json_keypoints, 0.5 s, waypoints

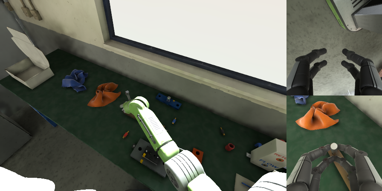R 608 102 946, 56 32 -77, 49 -87 0, 13, tips 18 -14 146, 18 15 145, -18 5 146, -18 -4 146. L -22 365 574, -31 -1 -95, -60 -78 20, 39, tips 18 28 147, 18 -28 146, -18 -28 146, -18 28 147. Base. Head 0 50. Camera 109 2 1647, 64 0 -77, 0 -100 0
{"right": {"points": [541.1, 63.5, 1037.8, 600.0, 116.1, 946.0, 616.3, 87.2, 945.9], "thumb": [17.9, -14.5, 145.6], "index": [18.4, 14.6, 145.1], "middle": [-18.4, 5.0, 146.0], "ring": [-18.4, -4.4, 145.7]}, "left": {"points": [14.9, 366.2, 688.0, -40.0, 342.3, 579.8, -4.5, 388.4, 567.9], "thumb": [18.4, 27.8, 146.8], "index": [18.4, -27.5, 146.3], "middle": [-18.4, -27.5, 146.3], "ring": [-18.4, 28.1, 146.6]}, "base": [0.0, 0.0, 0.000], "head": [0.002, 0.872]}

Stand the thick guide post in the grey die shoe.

{"right": {"points": [537.5, 62.8, 1078.3, 600.0, 109.8, 986.7, 609.8, 92.4, 986.6], "thumb": [18.9, 9.5, 132.6], "index": [18.4, -20.0, 124.4], "middle": [-18.4, -30.7, 120.3], "ring": [-18.4, 30.0, 120.3]}, "left": {"points": [14.8, 366.2, 688.0, -40.1, 342.2, 579.9, -4.3, 388.7, 567.9], "thumb": [18.4, 28.0, 146.9], "index": [18.4, -27.8, 146.7], "middle": [-18.4, -27.8, 146.7], "ring": [-18.4, 28.2, 146.2]}}
